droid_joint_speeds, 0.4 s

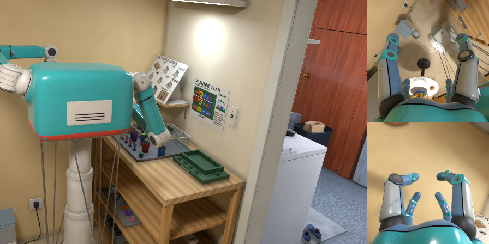R joints -14 24 -5 136 28 10 94, 387 -277 459, 75 25 61, 38 -92 -9, 50, tips 0 -32 123, 31 0 123, 0 31 123, -31 0 123. L joints 92 34 -71 97 -83 92 -8, 415 51 366, 0 0 -100, 0 -100 0, 126, tips 0 73 123, 73 0 123, 0 -73 123, -73 0 123. Torso joints 666. Base. Camera -1435 420 872, 78 -54 -32, -53 -84 12

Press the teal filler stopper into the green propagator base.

[-0.49, 0.64, 0.40, -0.04, 0.61, -1.05, -1.03, 0.61, 0.000, 0.000, 0.000, 0.000, 0.000, 0.000, 0.000, 0.000, 0.000, 0.000, 0.000, 0.000, 0.00, 0.00, 0.00, 0.00, 0.00, 0.00, 0.00, 0.00, 0.000, 0.000, 0.000, 0.000, 0.000, 0.000, 0.000, 0.000, 0.000, 0.000, 0.000, 0.000, 0.002, 0.000, 0.000, 0.000]
